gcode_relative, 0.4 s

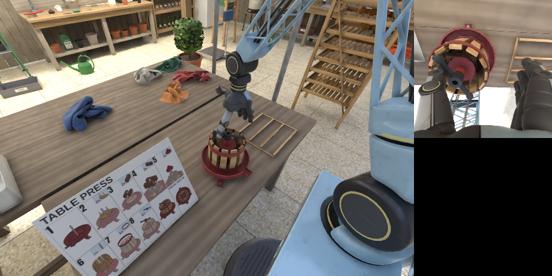R 540 -196 206, 0 -1 -100, -5 -100 1, 152, tips 0 -93 176, 30 91 178, 0 90 179, -30 90 179. Camera 219 372 744, 46 -55 -70, -76 -65 2

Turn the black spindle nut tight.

G91 G1 X-9.4 Y-59.4 Z-1.1
